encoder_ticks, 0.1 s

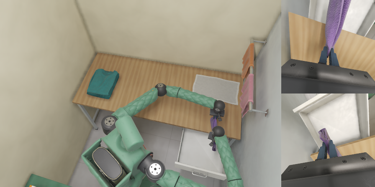R joints 89 73 -89 126 -94 92 -148, 612 -391 1001, 2 -5 -100, -35 93 -6, 9. L joints 83 1 -80 76 80 -94 107, 798 -269 1002, 3 -5 -100, -55 83 -5, 9. Torso joints 669. Base. Camera -103 -501 2698, 31 44 -84, 72 -69 -10
3061,2878,1035,3478,983,3091,362,9,2992,2057,1135,2911,2953,976,3268,9,669,0,0,2048

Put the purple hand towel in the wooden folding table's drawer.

3052,2928,1040,3485,980,3088,348,4,2991,2014,1132,2888,2939,976,3275,5,669,0,0,2048
